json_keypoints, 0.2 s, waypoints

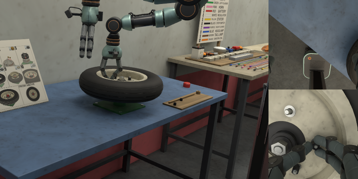R 570 -259 138, 0 1 -100, 96 29 0, 2, tips 0 -9 144, 12 9 146, -12 9 146. L 638 90 314, 0 0 -100, 0 -100 0, 126, tips 0 75 145, 12 -74 147, -12 -74 147. Base. Camera 506 1303 528, -3 -96 -27, -100 1 9
{"right": {"points": [569.9, -260.0, 257.5, 559.7, -262.3, 137.5, 580.4, -256.1, 137.6], "thumb": [0.0, -9.4, 144.4], "index": [11.5, 9.2, 145.5], "middle": [-11.5, 9.4, 146.3]}, "left": {"points": [637.9, 90.3, 434.4, 637.7, 17.3, 314.3, 637.5, 163.4, 314.5], "thumb": [0.0, 75.1, 145.5], "index": [11.5, -74.1, 146.5], "middle": [-11.5, -74.1, 146.5]}, "base": [0.0, 0.0, 0.000]}

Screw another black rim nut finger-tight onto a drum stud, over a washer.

{"right": {"points": [569.9, -258.6, 257.0, 559.5, -255.6, 137.1, 579.0, -260.0, 137.0], "thumb": [0.0, -6.5, 143.5], "index": [11.5, 6.5, 144.3], "middle": [-11.5, 5.6, 144.9]}, "left": {"points": [638.1, 90.3, 434.2, 637.9, 17.3, 314.2, 637.7, 163.4, 314.2]}, "base": [0.0, 0.1, 0.000]}
